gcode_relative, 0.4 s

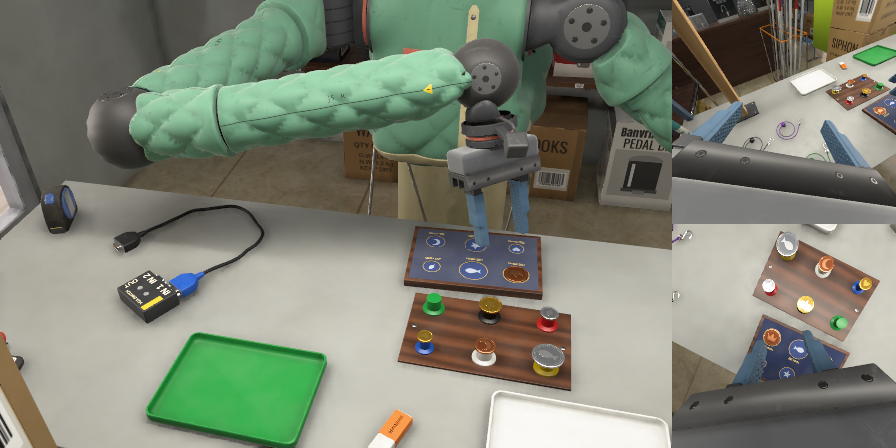R 595 147 99, 26 21 -94, 63 -78 0, 52. L 545 512 237, 86 -31 -39, -46 -81 -37, 110. Camera 1334 155 642, -77 -25 -59, -27 96 -6

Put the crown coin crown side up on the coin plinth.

T1 G91 G1 X-5.1 Y26.0 Z-44.0 A-0.3 B0.3 C-0.1 S51.6
T2 G91 G1 X0.0 Y0.1 Z0.0
